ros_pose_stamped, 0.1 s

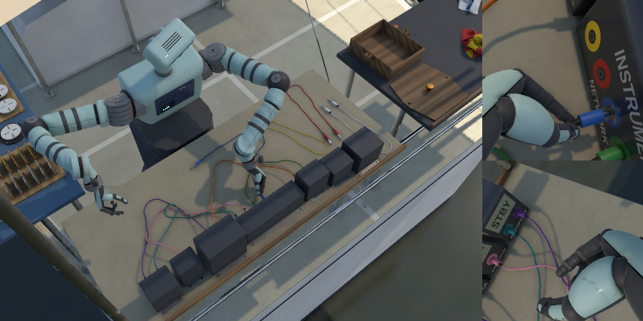R 443 -420 221, 56 66 -50, 18 -68 -71, 18, tips 13 18 105, 12 60 106, 5 37 62. L 617 54 42, 71 -54 -46, 0 -65 76, 0, tips 12 -34 105, 13 -47 106, 6 -37 55. Base. Camera 1293 -483 1628, -45 30 -84, 60 80 -3
right_pose: {position: {x: 0.4429, y: -0.4195, z: 0.2209}, orientation: {x: -0.864, y: 0.036, z: -0.308, w: 0.396}}
right_gripper: {position: 0.0180}
right_thumb: {thumb_x: 0.0126, thumb_y: 0.0179, thumb_z: 0.1046}
right_index: {index_x: 0.0123, index_y: 0.0604, index_z: 0.1056}
right_middle: {middle_x: 0.0052, middle_y: 0.0366, middle_z: 0.0624}
left_pose: {position: {x: 0.6168, y: 0.0542, z: 0.0418}, orientation: {x: 0.839, y: 0.161, z: 0.348, w: 0.387}}
left_gripper: {position: 0.0000}
left_thumb: {thumb_x: 0.0116, thumb_y: -0.0338, thumb_z: 0.1047}
left_index: {index_x: 0.0134, index_y: -0.0469, index_z: 0.1062}
left_middle: {middle_x: 0.0057, middle_y: -0.0369, middle_z: 0.0547}
base: {forward: 0.0000, left: 0.0000, turn_left: 0.000}

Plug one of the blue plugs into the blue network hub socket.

right_pose: {position: {x: 0.4438, y: -0.4196, z: 0.2203}, orientation: {x: -0.865, y: 0.037, z: -0.307, w: 0.396}}
right_gripper: {position: 0.0179}
right_thumb: {thumb_x: 0.0126, thumb_y: 0.0177, thumb_z: 0.1045}
right_index: {index_x: 0.0122, index_y: 0.0603, index_z: 0.1056}
right_middle: {middle_x: 0.0051, middle_y: 0.0367, middle_z: 0.0617}
left_pose: {position: {x: 0.6283, y: 0.0538, z: 0.0415}, orientation: {x: 0.838, y: 0.161, z: 0.349, w: 0.387}}
left_thumb: {thumb_x: 0.0132, thumb_y: -0.0464, thumb_z: 0.1008}
left_index: {index_x: 0.0154, index_y: -0.0335, index_z: 0.1011}
left_middle: {middle_x: 0.0057, middle_y: -0.0379, middle_z: 0.0527}
base: {forward: -0.0001, left: 0.0000, turn_left: 0.000}
